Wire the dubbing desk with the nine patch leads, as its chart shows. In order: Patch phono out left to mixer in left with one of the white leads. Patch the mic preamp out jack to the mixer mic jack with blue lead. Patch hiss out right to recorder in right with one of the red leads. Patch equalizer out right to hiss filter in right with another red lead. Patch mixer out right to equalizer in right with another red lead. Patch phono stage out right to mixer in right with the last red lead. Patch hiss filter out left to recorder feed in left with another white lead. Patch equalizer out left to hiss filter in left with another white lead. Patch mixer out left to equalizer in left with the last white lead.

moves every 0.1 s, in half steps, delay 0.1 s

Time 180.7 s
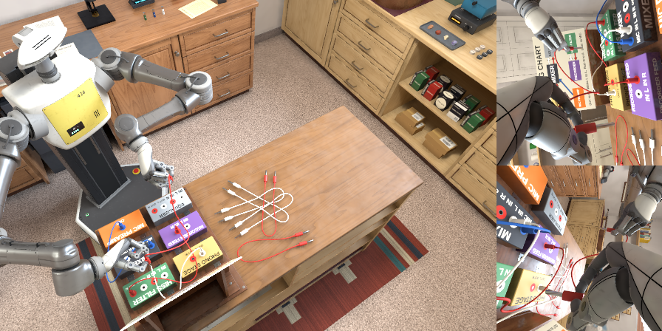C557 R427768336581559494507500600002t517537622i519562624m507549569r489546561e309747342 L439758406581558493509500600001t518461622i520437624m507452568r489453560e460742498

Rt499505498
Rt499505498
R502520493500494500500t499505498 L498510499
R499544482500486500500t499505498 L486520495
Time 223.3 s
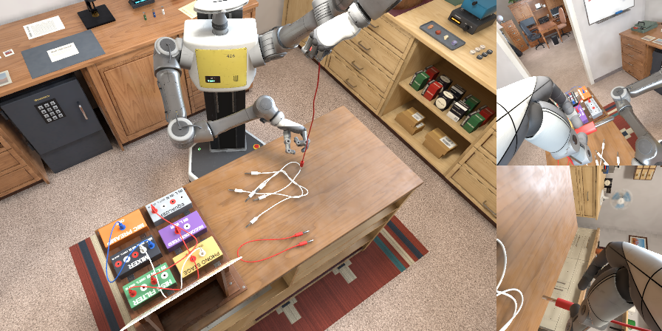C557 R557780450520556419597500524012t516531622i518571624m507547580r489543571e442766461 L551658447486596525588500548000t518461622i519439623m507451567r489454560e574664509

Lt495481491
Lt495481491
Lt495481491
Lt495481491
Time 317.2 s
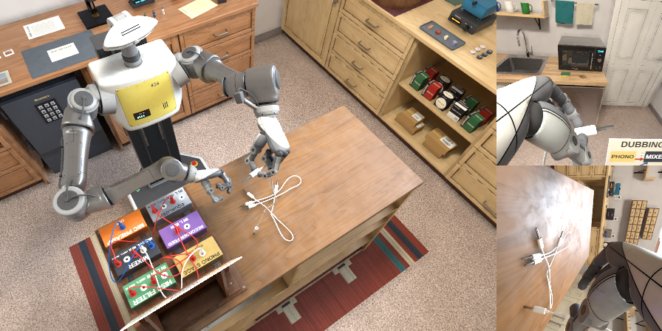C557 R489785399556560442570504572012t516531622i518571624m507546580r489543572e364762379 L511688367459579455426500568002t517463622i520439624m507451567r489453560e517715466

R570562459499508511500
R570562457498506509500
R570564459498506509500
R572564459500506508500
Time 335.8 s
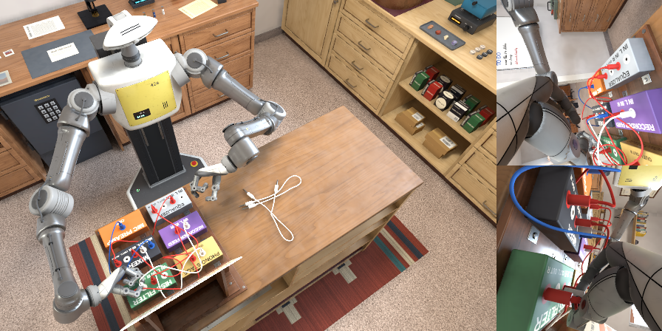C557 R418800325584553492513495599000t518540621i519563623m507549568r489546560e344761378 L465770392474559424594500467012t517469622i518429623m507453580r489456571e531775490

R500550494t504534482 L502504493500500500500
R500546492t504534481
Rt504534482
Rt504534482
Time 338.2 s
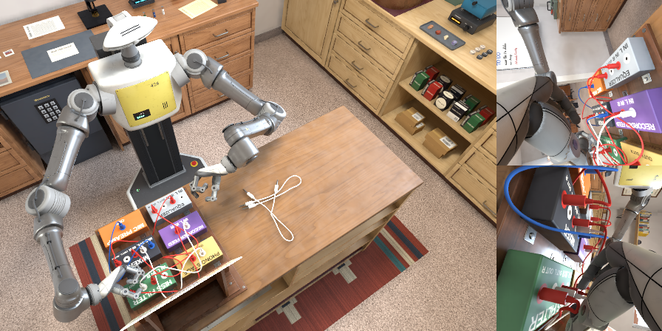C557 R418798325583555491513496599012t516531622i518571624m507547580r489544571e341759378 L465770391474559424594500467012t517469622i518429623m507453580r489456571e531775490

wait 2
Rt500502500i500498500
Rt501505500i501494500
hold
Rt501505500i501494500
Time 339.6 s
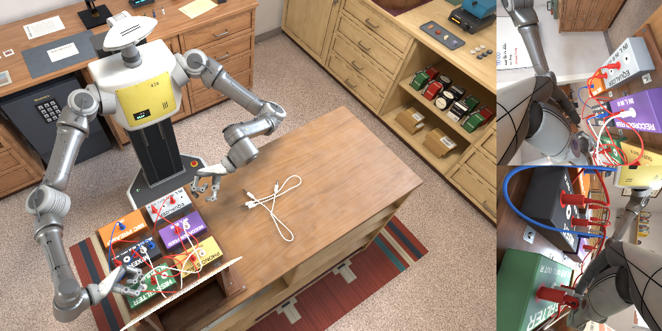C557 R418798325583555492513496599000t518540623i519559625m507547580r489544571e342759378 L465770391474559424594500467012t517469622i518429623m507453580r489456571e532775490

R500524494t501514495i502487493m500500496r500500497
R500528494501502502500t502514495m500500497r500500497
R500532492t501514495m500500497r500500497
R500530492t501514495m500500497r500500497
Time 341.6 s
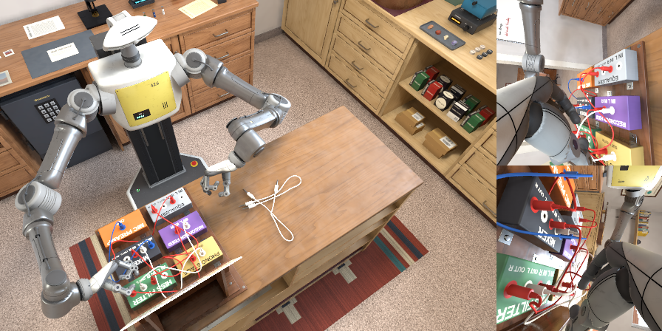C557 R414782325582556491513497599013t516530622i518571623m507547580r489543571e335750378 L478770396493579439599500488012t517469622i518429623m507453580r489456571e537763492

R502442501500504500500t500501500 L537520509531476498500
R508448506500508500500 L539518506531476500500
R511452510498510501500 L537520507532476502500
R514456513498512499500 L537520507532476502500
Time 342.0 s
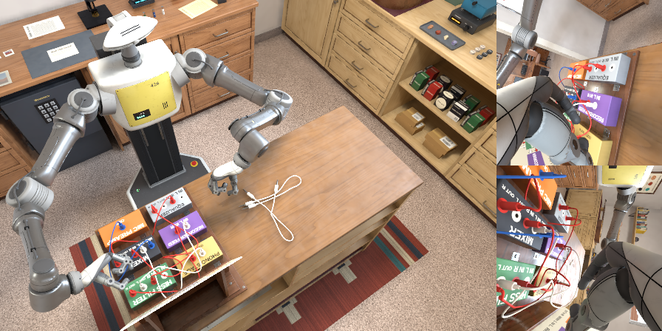C557 R414769326582556487517497598012t516531622i518571623m507547580r489543571e330746379 L486774398502590457600500506012t517469622i518429623m507453580r489456571e538759492

R519460516499512498500 L539522508532476504500
R523464519502512499500e452476513 L541524506530476505500
R529468524500512500500 L541526506531476507500
R532468527500512500500 L541526506529476509500
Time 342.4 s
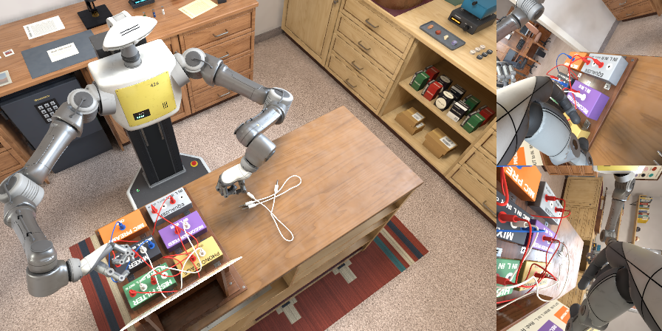C557 R418760330580556480526498597012t516531622i518571623m507547580r489543571e323743380 L494778401505598479597500523012t517469622i518429623m507453580r489456571e538756492

R535470530500512500500 L541526508529474509500
R538472534500512500500 L539528508529474509500
R542474537499512498500 L541530506530476511500
R545476538499512498500e470474512 L541532506528476513500
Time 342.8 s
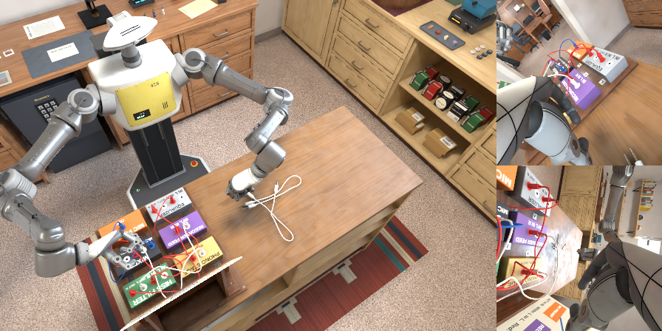C557 R425754337578556472535499594012t516531622i518571623m507547580r489543571e319740382 L501783404500600501592500540012t517469622i518429623m507453580r489456571e538756491

R550480541500512500500e476468510 L541534506526476514500
R551480547500512500500 L541536508527476516500
R557482551500512500500 L541536508525476516500
R559486553500512500500 L541538508525476518500
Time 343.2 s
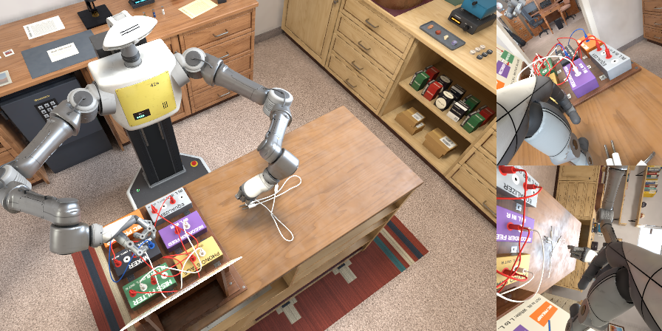C557 R435749346575556465543499590012t516531622i518571623m507547580r489543571e318735382 L508789407487597519583500555012t517469622i518429623m507453580r489456571e537757491

R562488554500512500500 L543542507523476519500
R564490556500514500500e499462504 L543546505523476519500
R567492559499514498500e507456502 L541548508519480516500
R568494565499512498500e515456500 L539552508513486511500
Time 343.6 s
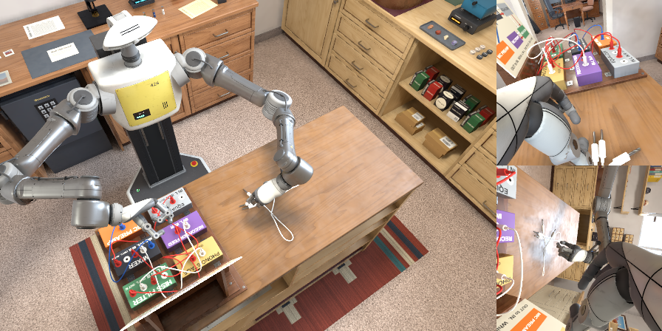C557 R447746357571557458552499586012t516531622i518571623m507547580r489543571e322729381 L516797409470590532573500569012t517469622i518429623m507453580r489456571e536761491

R571498566500512500500 L533550508506492507500
R573502568498512501500 L524542504502498501500
R576508569498510501500 L515526500
R574512570499508498500
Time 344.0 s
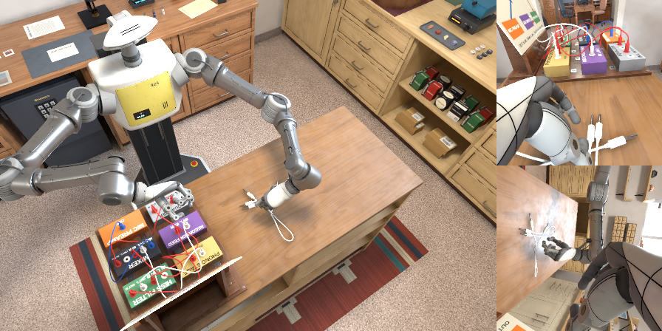C557 R462745371567557451559500581012t516531622i518571623m507547580r489543571e332723380 L521805411465587534569500572012t517469622i518429623m507453580r489456571e535764491

R560518555499504498500
R541520537
R520514515
R507508502
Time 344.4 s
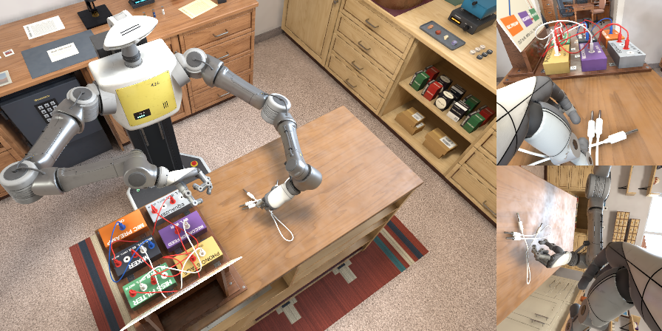C557 R472748382565556450561500579012t516531622i518571623m507547580r489543571e340727378 L522806411465587534570500572012t517469622i518429623m507453580r489456571e535764491

hold
hold
L503504495
hold
hold
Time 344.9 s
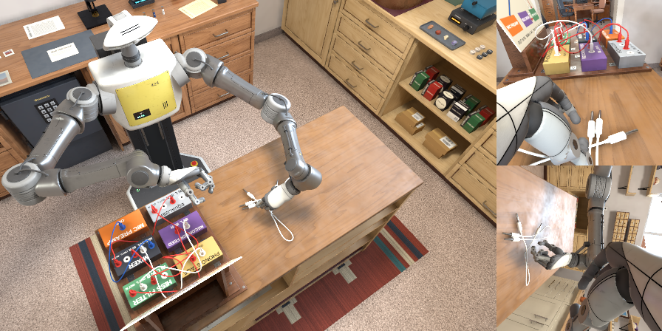C557 R473748382566556450561500579012t516531622i518571623m507547580r489543571e340727377 L522806411465587534569500572012t517469622i518429623m507453580r489456571e535764491

hold
hold
L487518512
L472534526
L465542534
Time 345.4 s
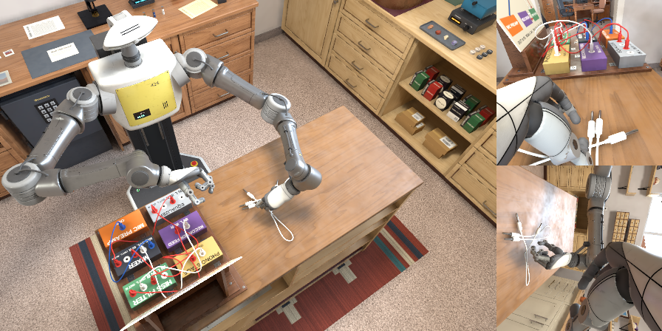C557 R473748382566556450561500579012t516531622i518571623m507547580r489543571e340727377 L519808413465587534570500572012t517469622i518429623m507453580r489456571e537767495

R501502496 L465540532e520516561
L466548529
L470552526
L482544517
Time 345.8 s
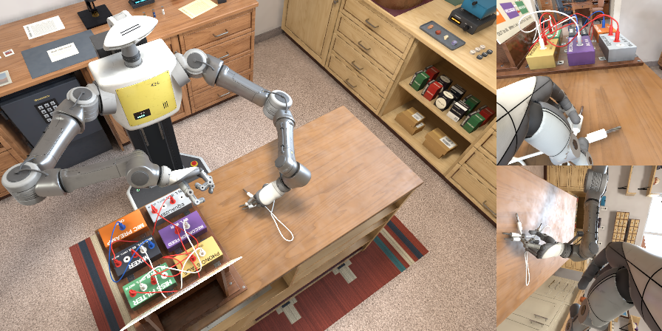C557 R473748382566556450561500579012t516531622i518571623m507547580r489543571e340727378 L512817420466588534570500572012t517469622i518429623m507453580r489456571e538772503

L495528505
L501516498t500500501
Li499500501
L503510495
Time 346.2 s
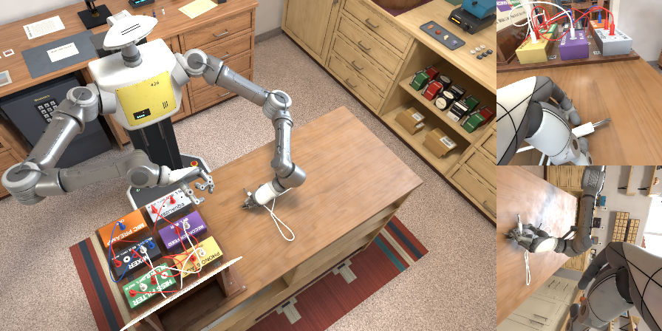C557 R472748382566556449561500579012t516531622i518571623m507547580r489543571e340727377 L510821422465588533570500572012t516469622i518430623m507453580r489456571e538773504

Li499499501
Lt500501500
hold
Lt501497500i500503500
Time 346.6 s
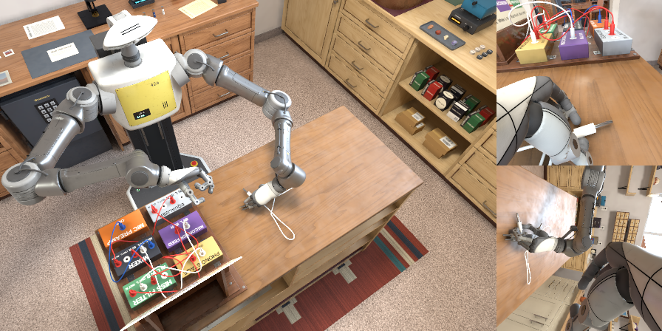C557 R472748382566556450561500579012t516531622i518571623m507547580r489543571e340727377 L510821422465588533570500572012t517469622i518430624m507453580r489456571e538773504

Lt501495500i500505500
Li500505500
Lt501495500i501505500
Lt501496500i501505500
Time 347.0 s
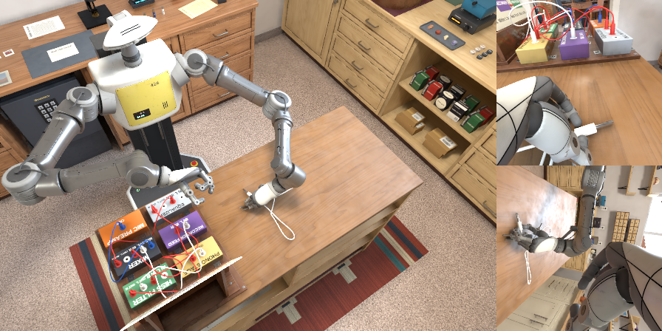C557 R473748382566556450561500579012t516531622i518571623m507547580r489543571e340727377 L510821422465588533570500572005t517464622i518434624m507453580r489456571e538773504

Lt500499500i500505500
Lt500496499i500505498m500500499
Lt501489496i502510494m500500497r500500497
Lt502482493i503515491m500500496
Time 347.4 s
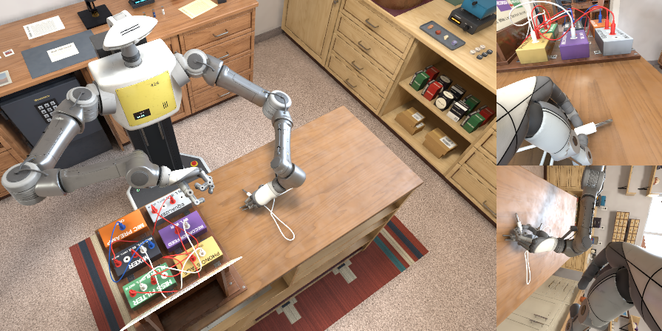C557 R472748382566556450561500579012t516531622i518571623m507547580r489543571e340727378 L510821422465588533570500572002t517463622i519437624m507453580r489456571e538773504

Lt502483493r500500497
L501496498t502483493i503515492m500500497r500500497
L501470496t501483494m500500497r500500497
L498440492t501484494m500500497r500500497
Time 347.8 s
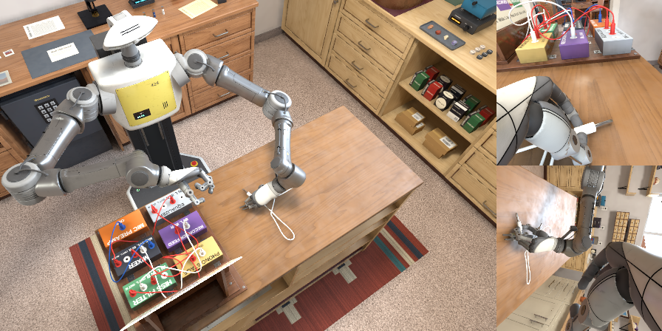C557 R473748382566556450561500579012t516531622i518571623m507547580r489543571e340727378 L510820422465588534570500572000t518461621i522438623m507453575r489456567e539772504

L496414493t501484494m500500497r500499497
L494400491500500500500t502484494m500500497r500499497
L493394489498498501500t502484494m500500497r500499497
L491396490e517440510
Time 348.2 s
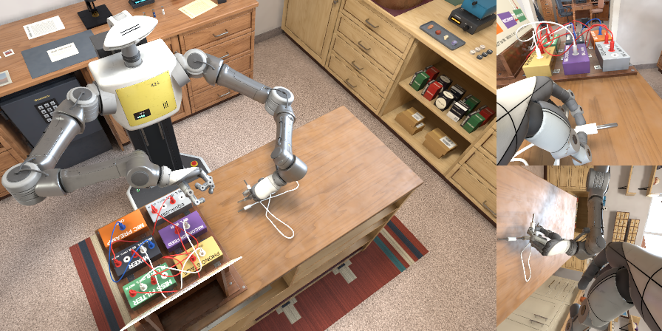C557 R473748382566556450561500579012t516531622i518571623m507547580r489543571e340727378 L509801421465588533569500572000t518460622i525438623m507453571r489455563e541764504

L491396490499496498500t502485493m500499497r500499498
L491396488499496498500
L489396488498496499500
R499502498 L491398488498496499500
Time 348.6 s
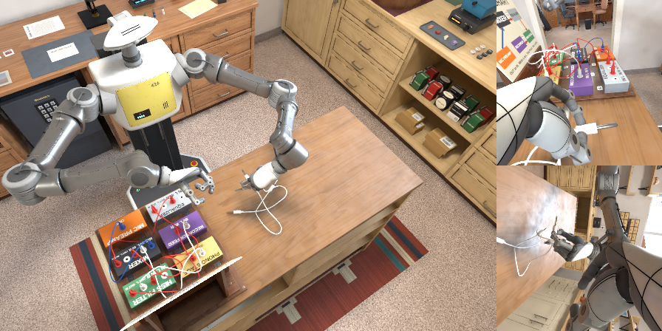C557 R473748382566556450561500579012t516531622i518571623m507547580r489543571e340727378 L507779419466589531567500574000t518460622i525438623m507452568r489454560e543752502

R501502502500502500500 L488396487499494498500
R502502506500506500500 L486398485499494498500
R502504508500506500500 L486398487498496499500t504484494i497516492r500499500e501436496
R501504510500506500500 L486398487498496499500t504484493
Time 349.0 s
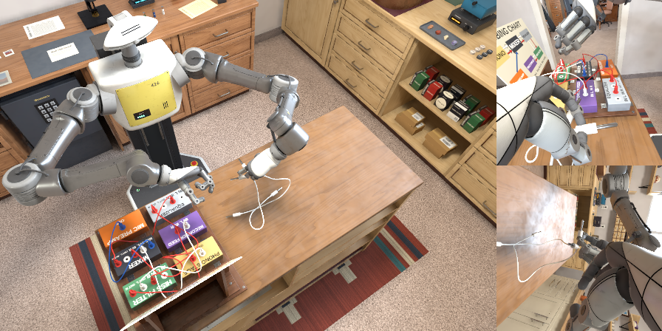C557 R473748383564556448563500578012t516531622i518571623m507547580r489543571e341728377 L504758417466590529565500576000t518460622i524438623m507452568r489454560e542741499

R501506512500508500500 L486396485498494499500t504484493i500516492
R503508518500508500500 L485398483497494497500t504484494i503515492
R502508522501508502500 L483398484497494497500t504485494
R502510524500510500500 L483398484499494496500t504485494
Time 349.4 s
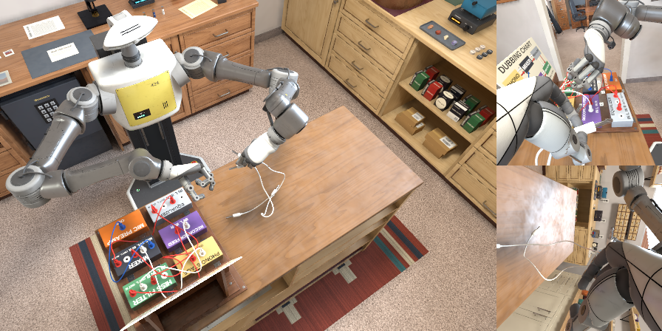C557 R473749387561556444567500574012t516531622i518571623m507547580r489543571e343731377 L501736415467591526562500579000t518460622i519437624m507452568r489453560e540729494

R502512531500512500500 L481398482497492497500t504485493
R501516537500514500500 L481398482497492497500t504485493e480428485
R503518543500516500500 L479398481497492497500t504485494e474424488
R502522549500516500500 L479400481497492497500
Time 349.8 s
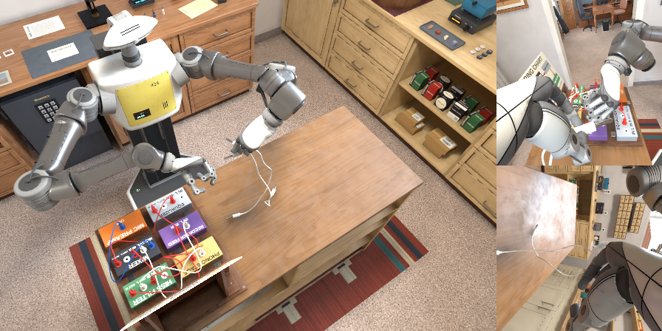C557 R472751394556556439573500568012t516531622i518571623m507547580r489543571e348737376 L497714412468592522557500582000t518460621i519437624m507452568r489453560e534716488

R502526555500518500500 L478400479497492497500
R502528564500522500500e566520501 L476400477497492495500
R504534573500524500500e586522507 L473402476496490493500
R505540581500526500500e602522513 L471406475496490493500
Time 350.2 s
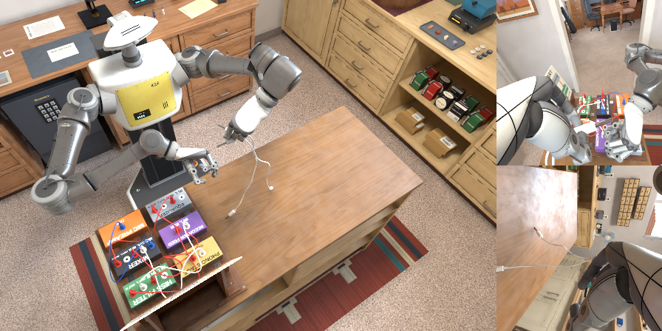C557 R472756406547556432582500557012t516531622i518571623m507547580r489543571e361743376 L492693408470593519553500585000t518460622i519437624m507452568r489453560e524701482

R505548590500528500500 L468414473496490493500
R503550592500530500500 L468432471496488493500
R504556594501532502500 L465460470496486491500
R505554583499530502500 L467500469496486491500
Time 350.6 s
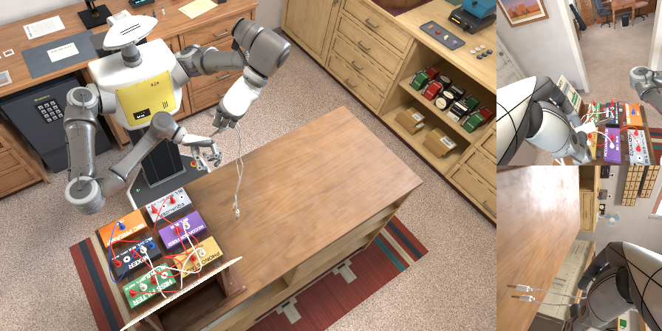C557 R472765424532556424592499539012t516531622i518571623m507547580r489543571e387751383 L485677403473595514545500589000t518460622i519437624m507452568r489453560e513689477

R504546563499526502500 L472550472496488493500
R504534540499518502500 L480580478497490497500
R503522520501510502500 L488578485e546540527
R502512506500506500500 L494554491
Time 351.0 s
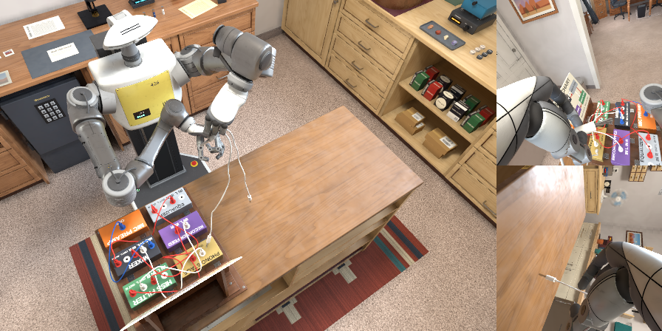C557 R472773436519556419597500524012t516531622i518571623m507547580r489543571e402755391 L480686398476597510538500592000t518460622i519437624m507452568r489453560e519696478

L495526495
hold
hold
hold
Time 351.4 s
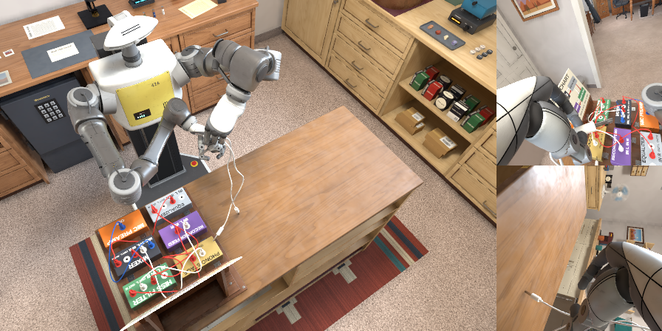C557 R472773437518556419598500522012t516531622i518571623m507547580r489543571e403756392 L479691398476597510538500593000t518460622i519437624m507452568r489453560e521698479

hold
R501504496
L500502492i503516491
hold
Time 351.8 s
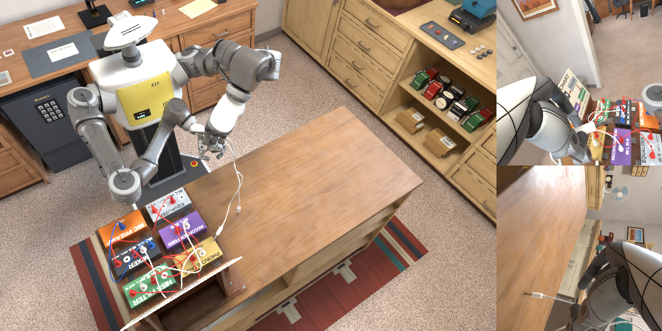C557 R472773437518556419598500522012t516531622i518571623m507547580r489543571e403756392 L479691398476597510538500593000t518460622i519437624m507452568r489453560e521698479

L498502494499500498500
hold
hold
hold
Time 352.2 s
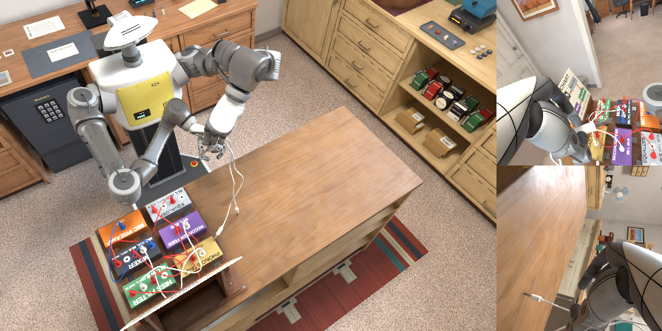C557 R472773437518556419598500522012t516531622i518571623m507547580r489543571e403756392 L479691398477597509538500593000t518460622i519437624m507452568r489453560e521698479

hold
hold
hold
hold
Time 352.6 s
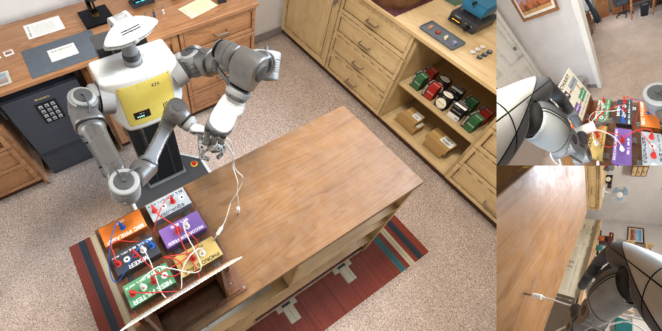C557 R472773437518556419598500522012t516531622i518571623m507547580r489543571e403756392 L479691398476597509538500593000t518460622i519437624m507452568r489453560e521698479

hold
hold
hold
hold
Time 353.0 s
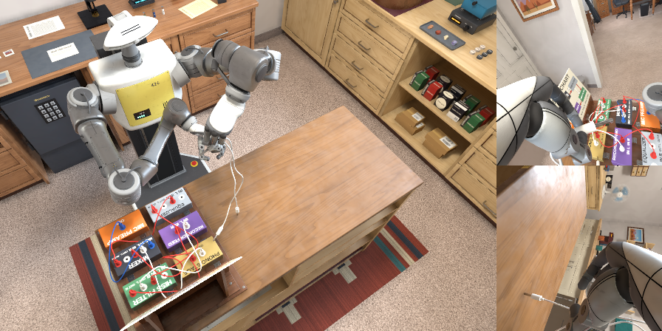C557 R472773437518556419598500522012t516531622i518571623m507547580r489543571e403756392 L479691398476597509538500593000t518460622i519437624m507452568r489453560e521698479

hold
hold
R499476498496498499500
R499446498489498499500e525452510
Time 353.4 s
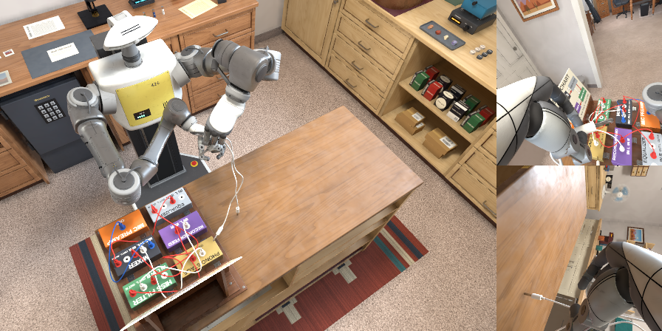C557 R472773437518556419598500522012t516531622i518571623m507547580r489543571e403754392 L479691398476597509538500593000t518460622i519437624m507452568r489453560e521698479

R501430498487498497500e528440511
R501430498487500497500e525438510
R501432498487498497500e526440512
R499432498487498497500e520436513
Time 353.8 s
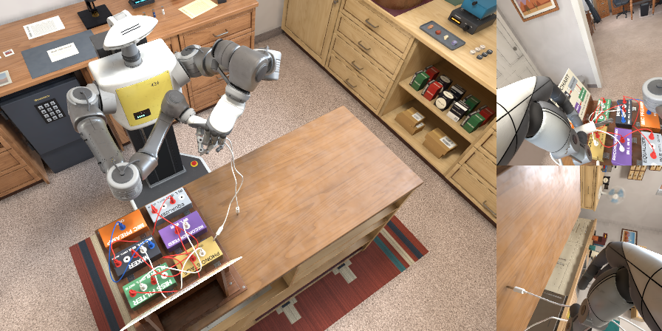C557 R473758437520548414597501523012t516531622i518571623m507547580r489543571e406743392 L479691398476597509538500593000t518460622i519437624m507452568r489453560e520698479

R499430496486498495500e511410510 L500500494
R499432498486498495500e503382512
R501432498487498497500e494366516
R499436496489500497500e489374519
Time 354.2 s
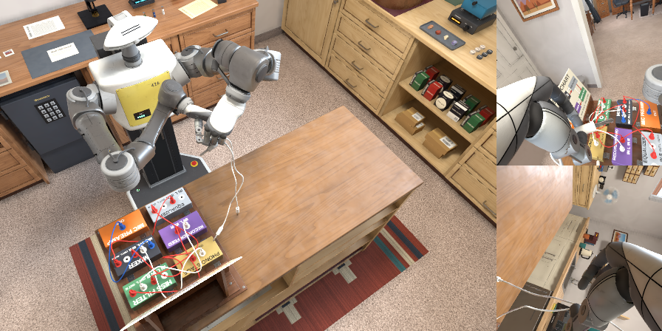C557 R473743437523538411597501525012t516531622i518571623m507547580r489543571e405722393 L479691398476597509538500592000t518460622i519437624m507452568r489453560e521698479

R499460496e492416517
hold
R501502496
hold
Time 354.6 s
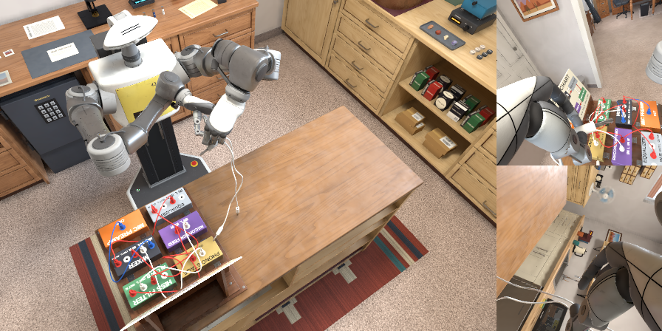C557 R473736437523535409597500525012t516531622i518571623m507547580r489543571e403713394 L479691398477597509538500593000t518460622i519437624m507452568r489453560e521698479

hold
hold
R502514499502496499500e502480508 L517512508500498500500
R502528501502492501500e496472507 L536524518
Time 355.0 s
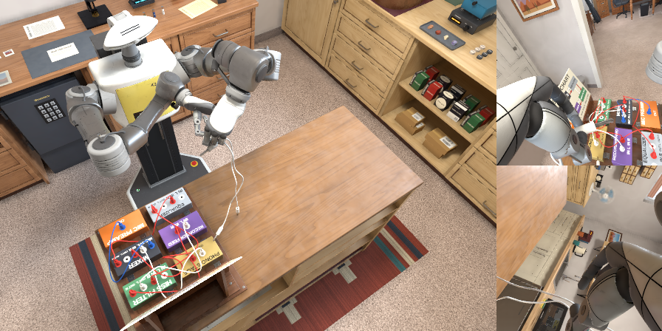C557 R473736437523535409597500525012t516531622i518571623m507547580r489543571e402712394 L479691398477597509538500593000t518460622i519437624m507452568r489453560e522699480

R503534503505490503500e497484505 L548532525501496502500
R505534503507490502500 L553534528501494502500
R504534501507490502500 L555536527500492500500
R504536499506490500500 L555540529502490499500
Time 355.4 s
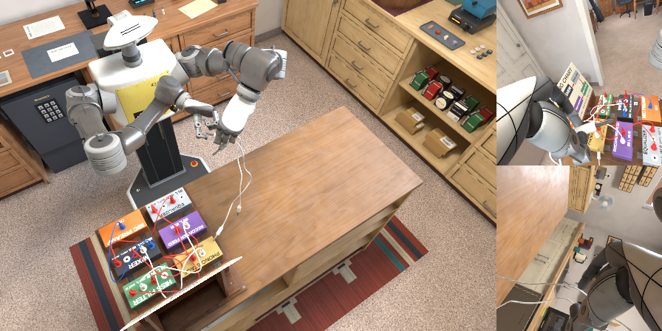C557 R474742438529538412595501531012t516531622i518571623m507547580r489543571e400713393 L489697404475597508534501594000t518460622i519437624m507452568r489453560e530704488

R504534499506490500500 L556540531502490499500
R504534499507488502500 L558540534502490499500
R504534501505488503500 L563542537500488500500
R504536501505488503500 L568546540500486500500
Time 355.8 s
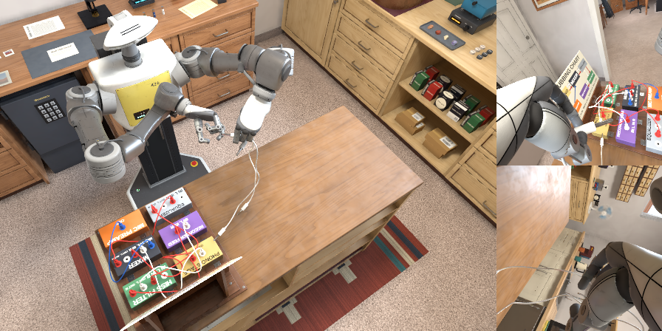C557 R475749439535542416592500539012t516531622i518571623m507547580r489543571e398719390 L501705411475597507527500596000t518460622i519437624m507452568r489453560e538710500

R506536500507486502500 L574550545502482499500e533518595
R506536498507486504500 L576550546502482499500
R505534497507486504500 L577554548502480499500
R507534496507486502500 L577556548500480500500t502486494i503517490
